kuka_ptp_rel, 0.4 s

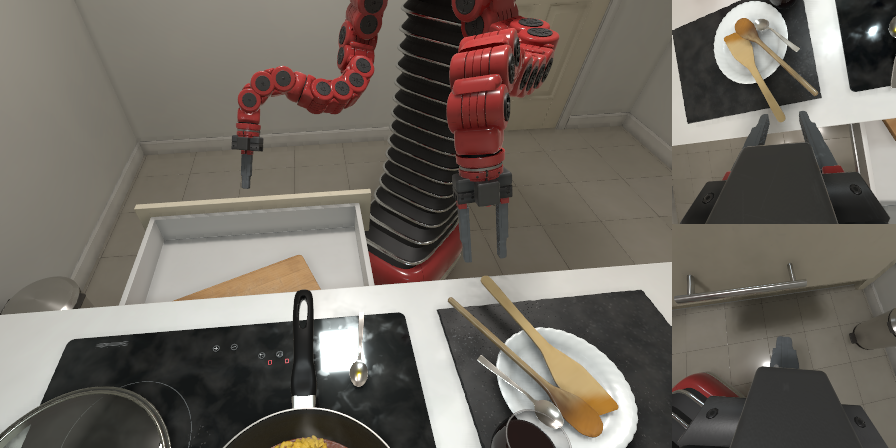R joints 35 6 -28 27 -26 -35 -68, 636 -205 40, 50 29 -82, 50 -87 -1, 0. L joints 75 30 -36 8 -21 -36 27, 650 481 258, 18 37 -91, 64 -75 -18, 44. Torso joints 643. Camera 1129 574 756, -53 -47 -71, -65 76 -2

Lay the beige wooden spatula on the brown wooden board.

R: PTP_REL {A1 -0.05, A2 -0.01, A3 -0.01, A4 0.02, A5 -0.02, A6 0.00, A7 -0.03}
R: GRIP(0.4)
L: PTP_REL {A1 -8.47, A2 -6.83, A3 0.32, A4 3.47, A5 -31.69, A6 0.86, A7 1.24}
